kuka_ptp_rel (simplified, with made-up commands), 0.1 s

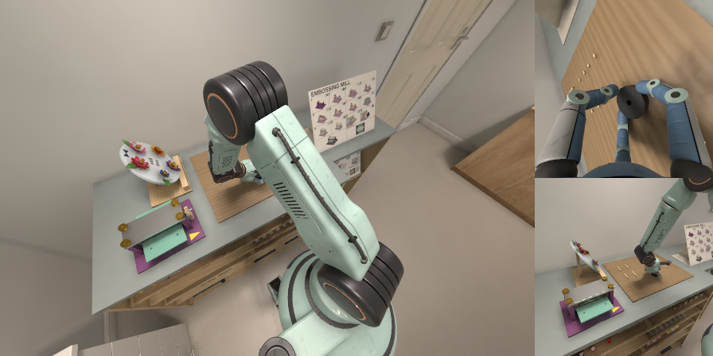R joints -18 42 112 -71 50 -28, 479 -28 38, 21 -68 -71, -21 68 -71, 41, tips 0 -17 147, 24 14 147, -37 18 149. Torso joints 309. Base. Camera 33 176 690, 50 -27 -82, -47 -88 0

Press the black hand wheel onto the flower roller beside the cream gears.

PTP_REL {A1 -0.10, A2 -1.37, A3 0.32, A4 0.87, A5 0.41, A6 -1.24}
GRIP(26.1)
